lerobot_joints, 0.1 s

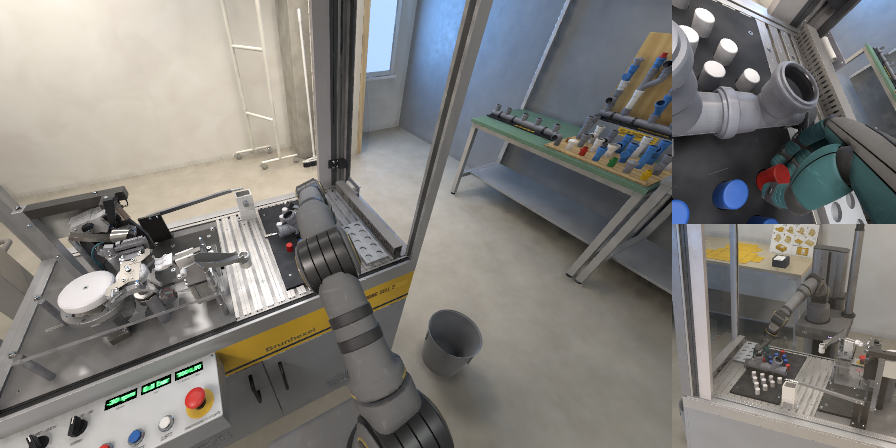R joints -6 50 -25 64 -3 50 49, 622 -124 23, -11 12 -99, 56 -81 -16, 15, tips 12 26 104, 18 54 105, 3 54 105. Torso joints 496. Base. Camera 17 122 619, 69 -33 -65, -43 -90 0
{"j1.pos": -6.4, "j2.pos": 50.0, "j3.pos": -24.8, "j4.pos": 64.0, "j5.pos": -3.0, "j6.pos": 50.2, "j7.pos": 49.1, "grip.pos": 18, "thumb_x.pos": 12.4, "thumb_y.pos": 26.3, "thumb_z.pos": 104.1, "index_x.pos": 18.3, "index_y.pos": 53.7, "index_z.pos": 104.8, "middle_x.pos": 3.4, "middle_y.pos": 53.5, "middle_z.pos": 104.9, "t1.pos": 496.4, "forward.pos": 0.0, "left.pos": 0.0, "turn_left.pos": 0.0}

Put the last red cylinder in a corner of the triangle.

{"j1.pos": -6.2, "j2.pos": 50.7, "j3.pos": -24.9, "j4.pos": 63.3, "j5.pos": -3.2, "j6.pos": 50.4, "j7.pos": 49.1, "grip.pos": 0, "thumb_x.pos": 13.4, "thumb_y.pos": 30.7, "thumb_z.pos": 103.0, "index_x.pos": 18.0, "index_y.pos": 49.9, "index_z.pos": 103.8, "middle_x.pos": 3.5, "middle_y.pos": 51.8, "middle_z.pos": 104.0, "t1.pos": 496.4, "forward.pos": -0.1, "left.pos": 0.0, "turn_left.pos": 0.0}
